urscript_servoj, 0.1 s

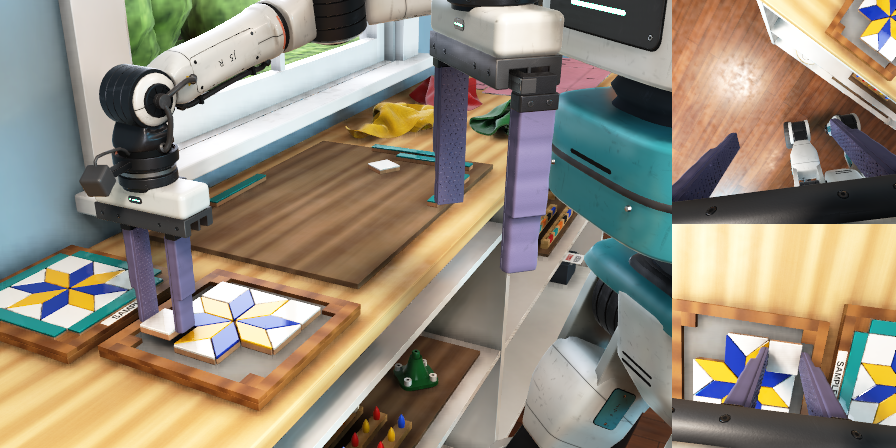R joints 84 10 -100 48 -87 78 -10, 600 -108 46, 0 0 -100, 74 -67 0, 43. L joints 102 49 -80 125 108 -101 78, 340 180 252, 0 0 -100, 0 -100 0, 128. Torso joints 336. Base. Camera 571 701 485, -20 -90 -39, -97 22 -2
servoj([1.4694, 0.1725, -1.7455, 0.8358, -1.5127, 1.3605, -0.1690]) # right
rq_move(169) # right
servoj([1.7795, 0.8614, -1.3980, 2.1863, 1.8776, -1.7578, 1.3656]) # left
rq_move(0) # left
set_torso([0.336])
set_base([0.000, 0.000, 0.0000])

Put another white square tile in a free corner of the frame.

servoj([1.4661, 0.1736, -1.7464, 0.8346, -1.5139, 1.3573, -0.1698]) # right
rq_move(181) # right
set_base([0.000, 0.000, 0.0001])
